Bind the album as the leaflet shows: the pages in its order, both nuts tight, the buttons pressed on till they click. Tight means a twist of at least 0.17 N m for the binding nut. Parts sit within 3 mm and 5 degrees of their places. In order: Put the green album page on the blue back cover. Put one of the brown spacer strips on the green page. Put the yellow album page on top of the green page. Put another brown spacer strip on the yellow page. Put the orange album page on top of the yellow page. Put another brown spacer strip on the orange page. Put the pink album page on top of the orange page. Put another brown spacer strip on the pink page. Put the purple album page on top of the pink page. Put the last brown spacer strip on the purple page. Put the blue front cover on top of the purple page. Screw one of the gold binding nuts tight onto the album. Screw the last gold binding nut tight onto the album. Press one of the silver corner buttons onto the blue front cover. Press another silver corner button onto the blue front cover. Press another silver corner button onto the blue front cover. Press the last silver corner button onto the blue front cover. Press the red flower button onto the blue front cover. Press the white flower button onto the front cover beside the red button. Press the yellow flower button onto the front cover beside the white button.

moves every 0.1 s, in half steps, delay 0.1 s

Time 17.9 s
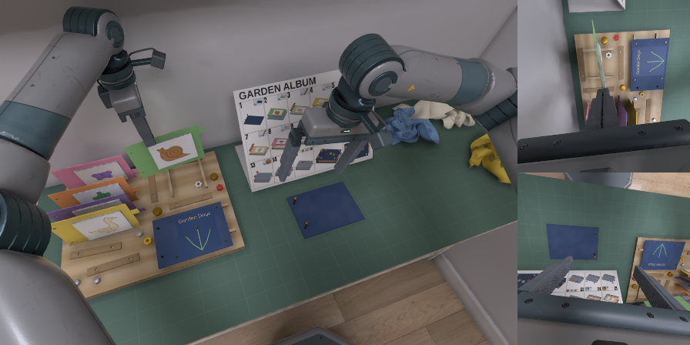C554 R527628342480598499404481478128e620587355 L437630366506600495544493410001e420578286

R343512485494526565500 L555492407474428467500e454510450
R348510487495524562500 L551492406474430467500e449498438
R377508489496520553500 L543492420478442472500e455488442
R408504492497516540500 L534492439482456477500e467492455
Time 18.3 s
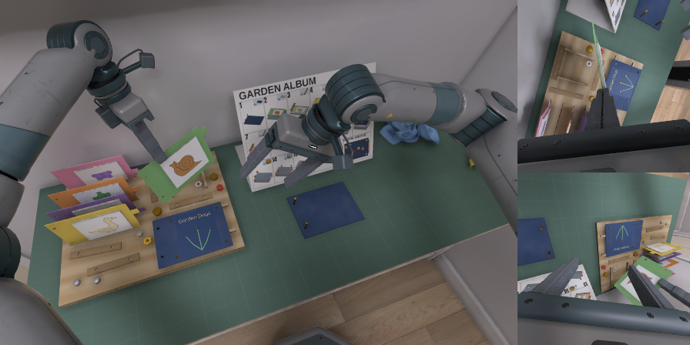C554 R502630340449586501414449492104e615600355 L446629352526596488571473436001e413579278

R433500494497512531500 L525494455486466482500e476498467
R444502494498510527500 L523496465490472485500e480502471
R447500496499508524500 L521494466490476487500e485474469
R448502495499508524500 L523494465491476488500e494432464
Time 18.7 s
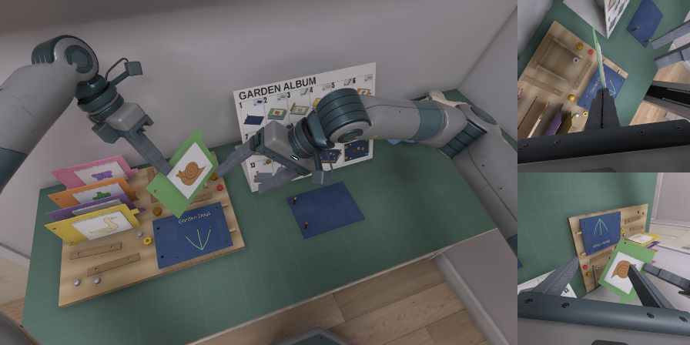C554 R490631339434575504424434499104e611609355 L450629344538592488579461453001e408578270

R448500495499510524500 L525492460488472487500e503400458
R448502495499510524500 L526492457488468486500e510388455
R449500497499510524500 L525492455487464484500e514392455
R449500497498510522500 L523494456487464484500e515406457
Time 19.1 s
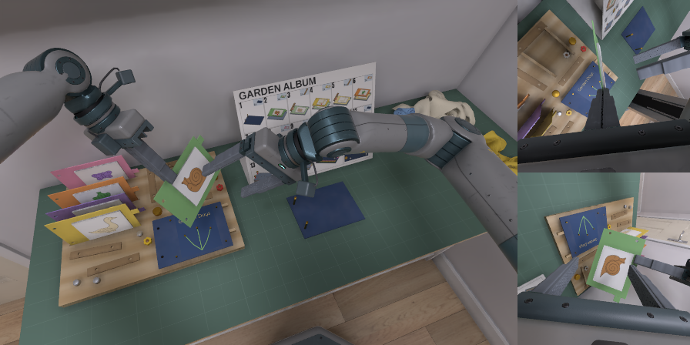C554 R481631339426566507434425503104e608616354 L454628338547588488582452469001e407564263

R455500496497508520500 L522494459488466486500e517420463
R466500496498506516500 L520494464490470487500e516436470
R482500499
L508496488497490497500
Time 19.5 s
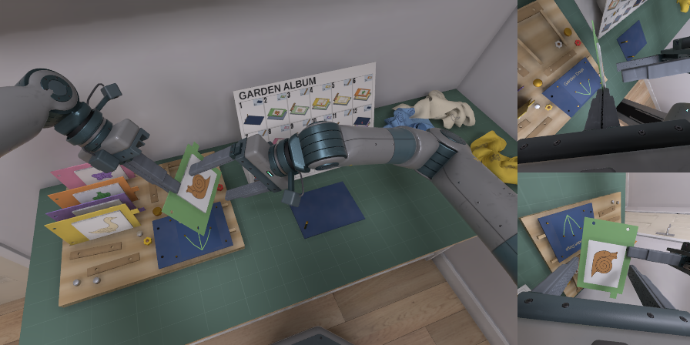C554 R473632338419558509442419507104e604623352 L457627332556583493582444487001e409550255

hold
hold
hold
hold
hold
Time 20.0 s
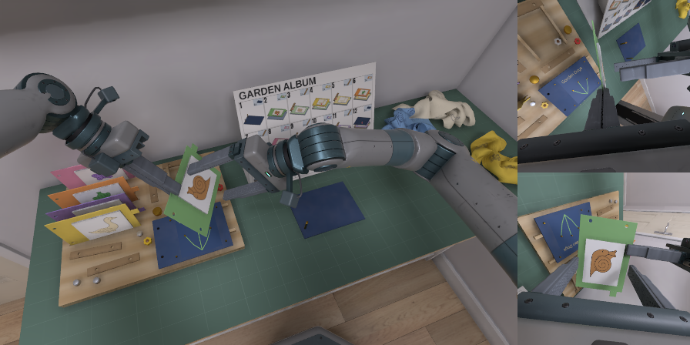C554 R473632339419558509443418507104e604624352 L458627331557582493582443490001e410547254

L503496497
R505496496 L505496496
hold
L505496496
hold
L504496499
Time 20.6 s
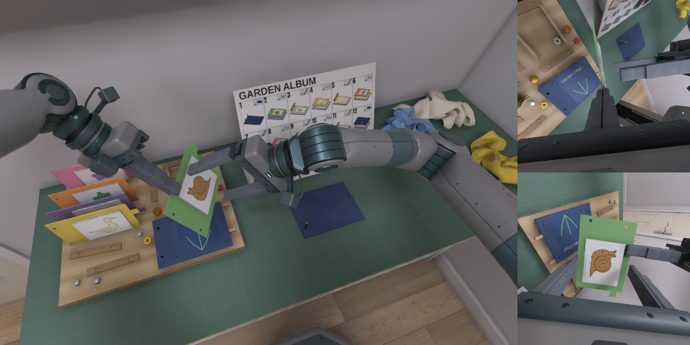C554 R473632338419558509443418507104e604624352 L458627331557582493582443490001e410547254

hold
R502498499500500500497
R494504500501500502507
R481514501
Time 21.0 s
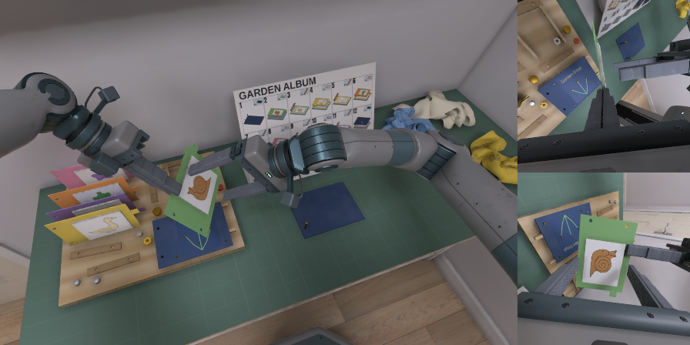C554 R473632338419558509443418507101e604624352 L458627331557582493582443490001e410547254

R473522502501502502500
R470524501
R475520502
R481516501
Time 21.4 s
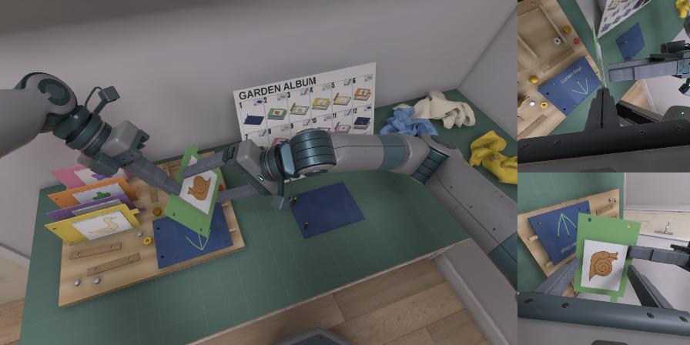C554 R469635339418557510444418507101e601627351 L458627331557582493582443490001e410547254

R487510501
hold
hold
hold
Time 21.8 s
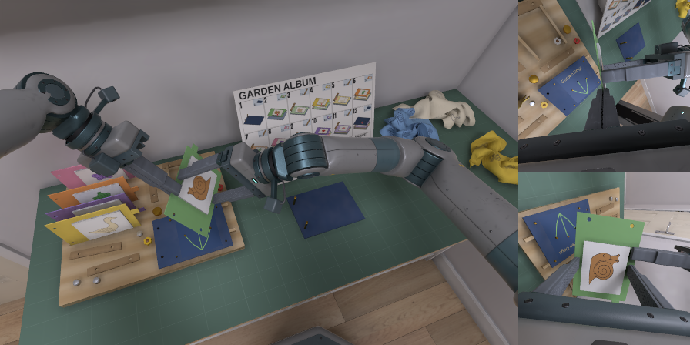C554 R466637339418557510444418507101e599628350 L458627331556582493582443490001e410547254

R502498499500500500469
hold
hold
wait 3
L504498499500500500515
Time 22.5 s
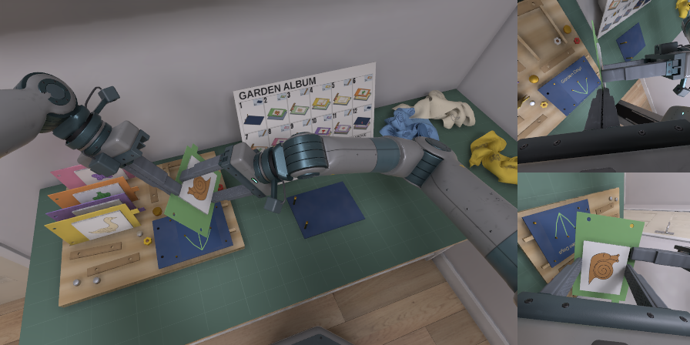C554 R466637339418557510444418507089e599628350 L458627331556582493582443490001e410547254

hold
hold
hold
L499494498
L487476499
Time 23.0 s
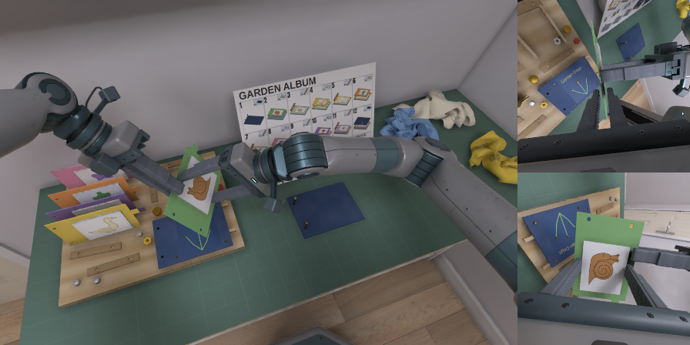C554 R466637339418557510444418507089e599628350 L458627331556582493582443490016e410547254

L477460501
L471450503
R506498500500502500500 L473456502501506497500
R525504503496508495500 L477472501504526494500e491540525
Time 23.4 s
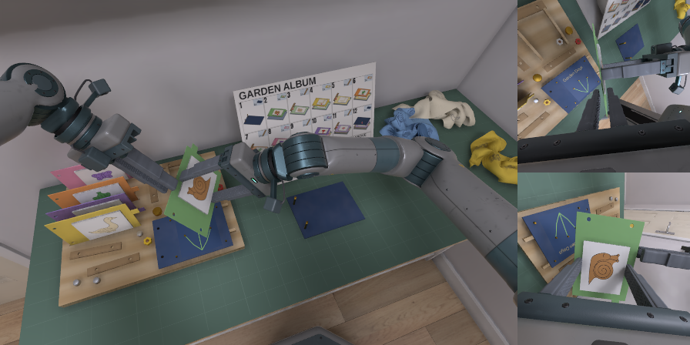C554 R466637339418557510444418507089e599628350 L455622331556582493582443490016e410546253

R548514507491516488500 L478490500507550491500e485578549
R582526512484526481500 L478504498510572487500e490600573
R610534516478536472500 L475512497512582487500
R631540521474542467500 L474512495513588484500
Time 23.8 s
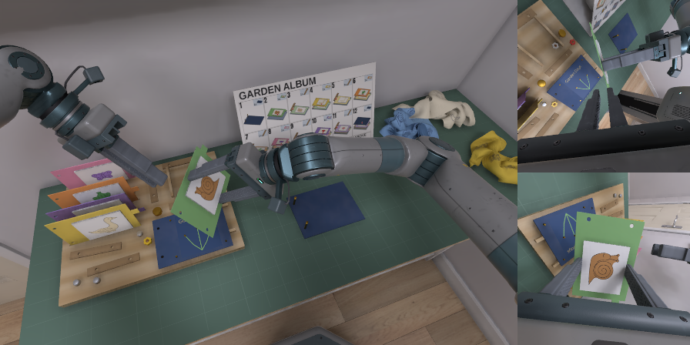C554 R472639340422561514440421515089e602628350 L451619331557580483575441471016e408555258

R642542521471546464500 L474512495514588486500
R646542519470548463500 L473512496516588487500
R647542518470548463500 L471514499519588488500e544526573
R647542517470548463500 L470514501523588488500e543510560
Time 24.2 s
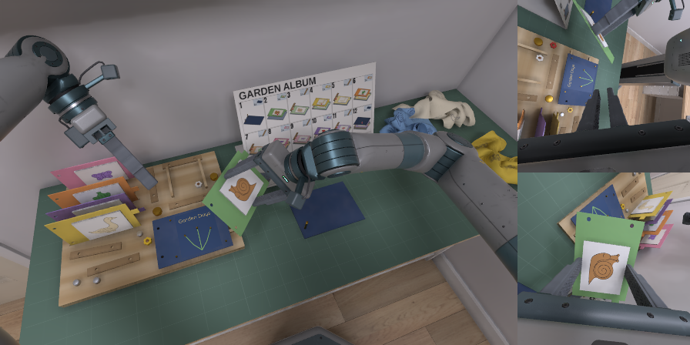C554 R494646344439577520435437542089e611625352 L446622331550578463546439435016e412564270

R649542516470548463500 L469514504526588490518e539502549
R648542514470548463500 L472512505529588491500
R650540513470548463500 L473514507529588491500
R648540514470548463500e563478496 L472516516531588492500
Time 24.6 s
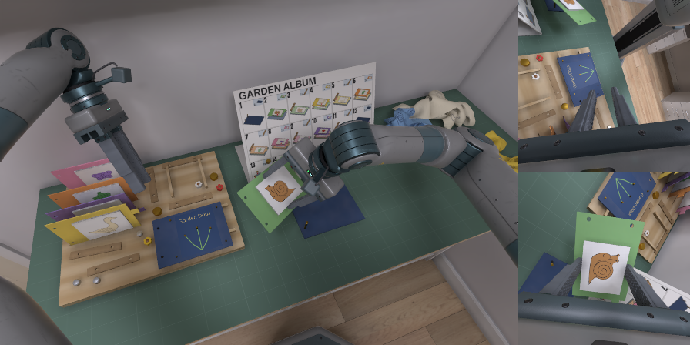C554 R517653347462590519439459568089e620622352 L440624332534581453504449414034e417565278

R647540512470548463500e570458498 L472520522534586493500
R647538512470548463500e577440497 L476518527538584493500
R639538509471546464500e571442495 L480516525542580496500
R610538506476536473500e559468491 L484514526546580497500
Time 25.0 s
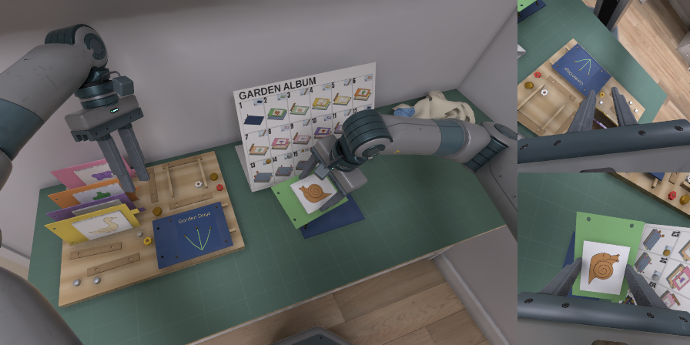C554 R541660349485598510454484587089e632617351 L436628335516589456459466415034e418565279

R574538503484524481500 L488514529546578497500
R539526501 L487516533548578496500
R517514500 L487518538546578497500e464510454
R504504500499502498500 L485520543543572496500e467516460
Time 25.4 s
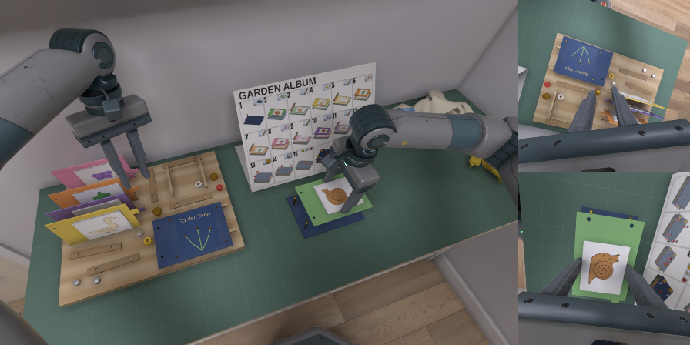C554 R556667350499600501469499595089e640613350 L433630340502597477424486436034e413564272

R501500497 L481526551537562496500e477520475
L473542573525540497500
L464564594513522499500
L461588602
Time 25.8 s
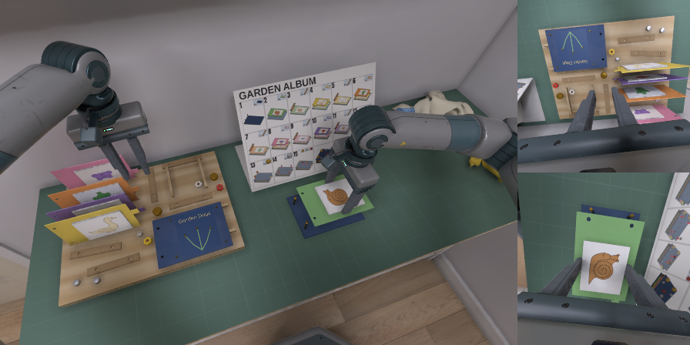C554 R556667350500600500470500595089e640613350 L430635348500600498406499466034e409567267

L464610594
L475628566e535578566
R501496497 L484634541503498501500e524574544
L490618519
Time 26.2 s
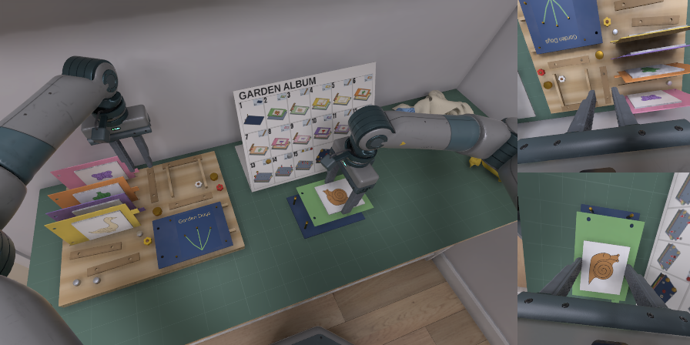C554 R556667351500600500469500595089e640613350 L424651364501600499405500470034e415578279

L495592509
L499554503
hold
hold
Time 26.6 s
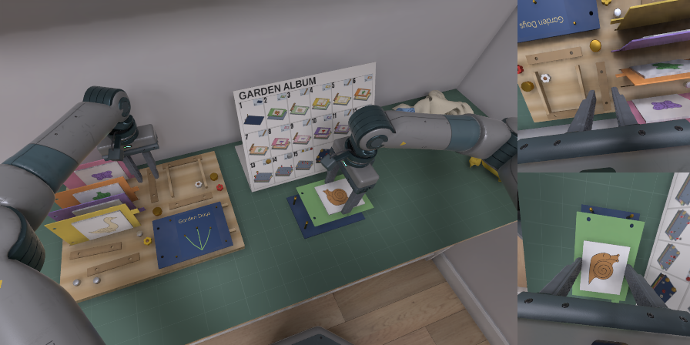C554 R556667350500600500469500595089e640613350 L422668367500600500405500469034e416586283

hold
hold
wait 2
R499498498 L499498498
hold
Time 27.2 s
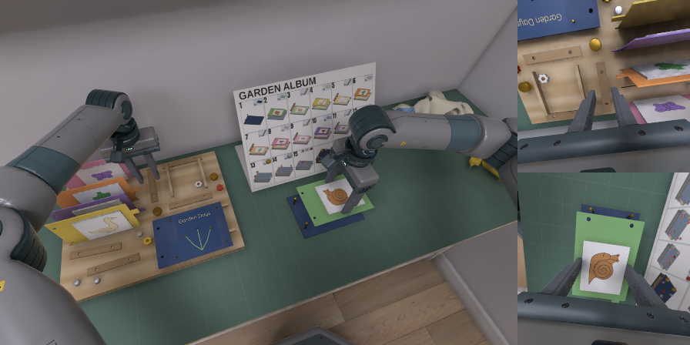C554 R556667350500600500469500595089e640613350 L422669367500600500405500469034e416587283

hold
hold
R499500498 L501500497
R489500494 L501514497
R477502492 L500530496
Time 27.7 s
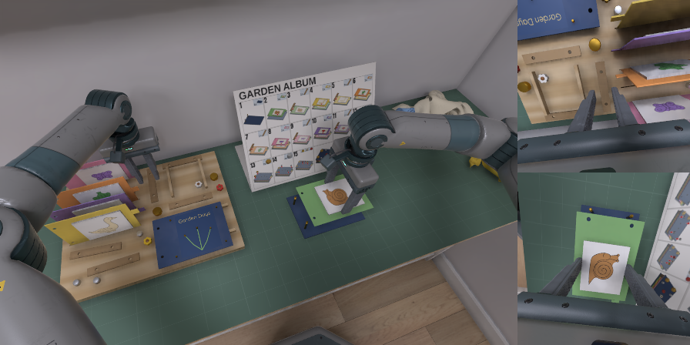C554 R556667350500600500469500595089e640613350 L422670367500600500405500469034e416587283

R474504489 L500540496
R479506491501502497500 L500538496
R489508494 L500526496
R496510495
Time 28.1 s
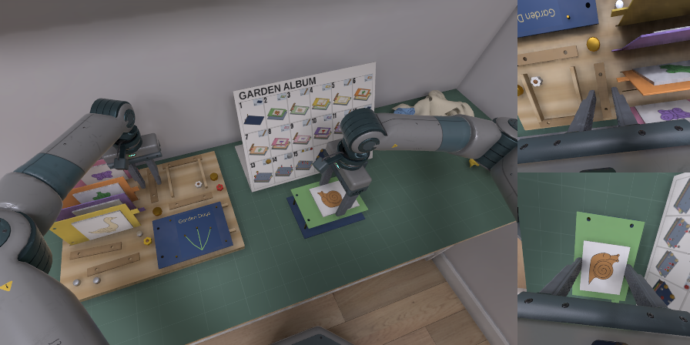C554 R552668349501600500470500595089e636614351 L422676367500600500405500469034e416590283

R499510498500500500500
R501510497
hold
hold
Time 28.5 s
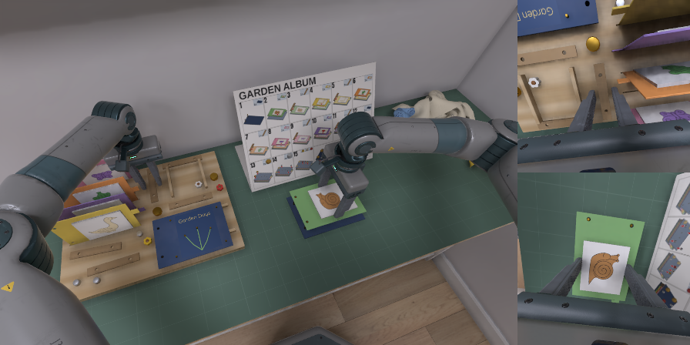C554 R552670349501600500470500595089e635615351 L422677367500600500405500469034e416591283

hold
L502498499500500500466
hold
hold
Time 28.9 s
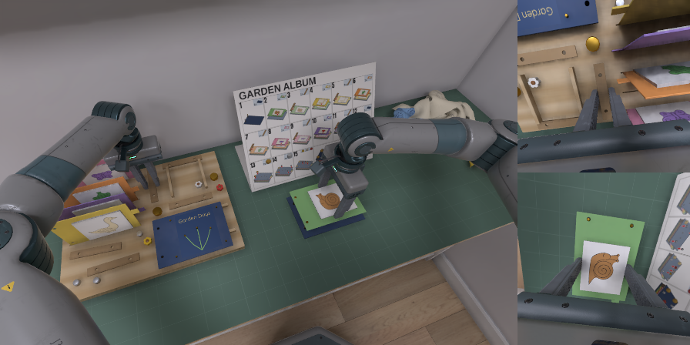C554 R552670349501600500470500595089e635615351 L422677367500600500405500469019e416591283

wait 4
R502500499
R502502499
R502504499
R501506497
